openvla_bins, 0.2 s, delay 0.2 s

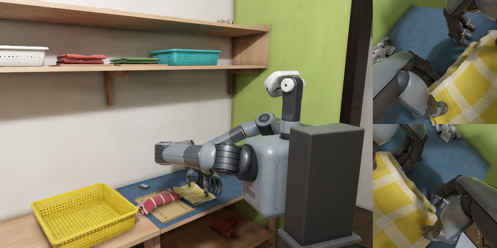R 124 358 1399, -5 99 15, 60 -9 80, 45, tips 17 16 123, 26 77 125, 6 78 125, -15 78 121. L 46 339 1504, -5 99 15, -93 0 -36, 46, tips 17 -16 124, 26 -78 125, 6 -78 125, -15 -77 121. Base. Camera 663, -2 -98 -20

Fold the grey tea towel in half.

129 128 130 128 128 128 121 128 128 128 128 128 128 128 128 128 128 128 128 130 128 128 128 128 128 121 128 128 128 128 128 128 128 128 128 128 128 128 128 128 128
